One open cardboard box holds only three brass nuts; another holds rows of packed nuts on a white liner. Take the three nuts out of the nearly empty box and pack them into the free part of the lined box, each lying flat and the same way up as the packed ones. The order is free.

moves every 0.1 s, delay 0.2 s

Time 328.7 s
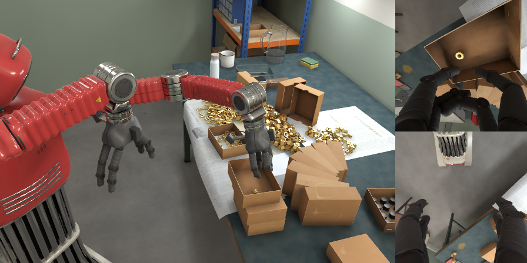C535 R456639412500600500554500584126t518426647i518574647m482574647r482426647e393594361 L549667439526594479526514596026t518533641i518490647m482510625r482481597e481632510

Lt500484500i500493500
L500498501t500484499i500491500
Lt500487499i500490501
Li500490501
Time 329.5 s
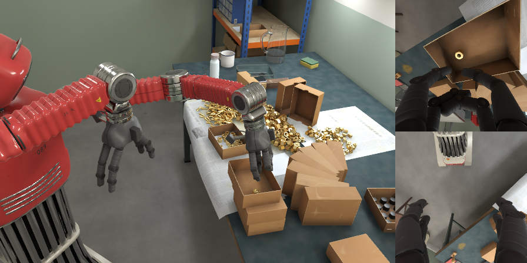C535 R456639412500600500554500584126t518426647i518574647m482574647r482426647e393594361 L550667439526594479526514596018t518507640i518473647m482510625r482481597e481632510

hold
hold
L499500500500502498500
L499504500500504496500
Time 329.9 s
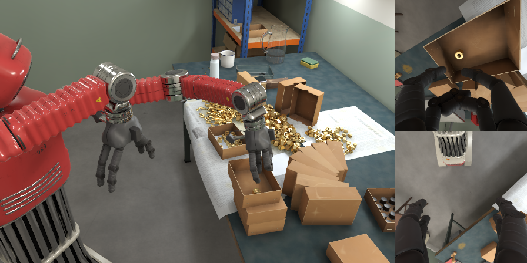C535 R456639412500600500554500584126t518426647i518574647m482574647r482426647e393594361 L550667439526594479526514596028t518507640i518463647m482510625r482481597e481632510

L499514500
L500522500500502499500
L500525500
L499524501
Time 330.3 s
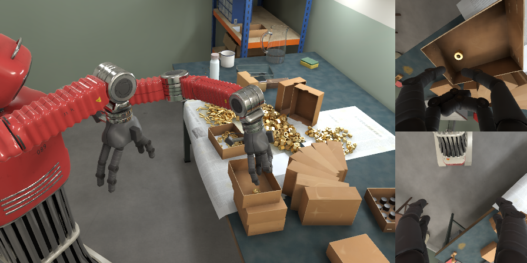C535 R456639412500600500554500584126t518426647i518574647m482574647r482426647e393594361 L550669439528593478530513595028t518507640i518463647m482510625r482481597e481634512

L499519501
L499514501
L499508500
L499504500
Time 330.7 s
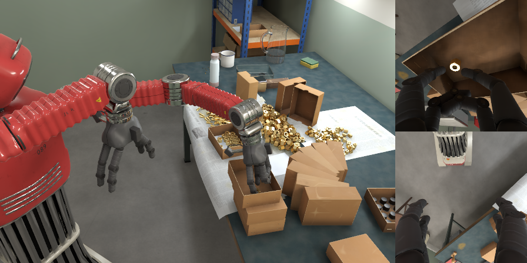C535 R456639412500600500554500584126t518426647i518574647m482574647r482426647e393594361 L550680439528594478531513594028t518507640i518463647m482510625r482481597e481639514

hold
L499499501
hold
hold
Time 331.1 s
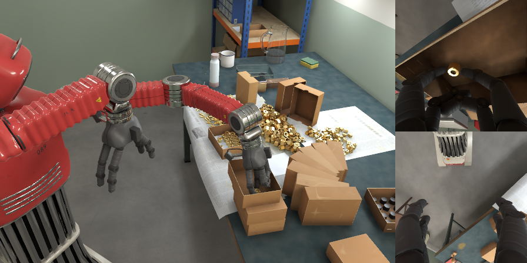C535 R456639412500600500554500584126t518426647i518574647m482574647r482426647e393594361 L550683439528593478531513594028t518507640i518463647m482510625r482481597e481640514

Lt500492499i500506500
hold
Lt500494499
Li500503500
Lt500497497i500505500
